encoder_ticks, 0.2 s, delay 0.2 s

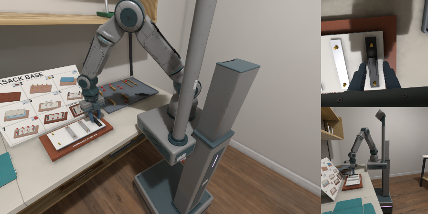R joints -66 38 -12 112 15 31 31, 324 391 59, 0 1 -100, 21 -98 -1, 31. Torso joints 552. Base. Camera -375 513 593, 64 -53 -56, -59 -80 8
1301,2475,1908,3327,2218,2404,2398,31,552,0,0,2048

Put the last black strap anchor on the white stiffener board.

1444,2406,1940,3419,2172,2374,2201,31,552,0,0,2048
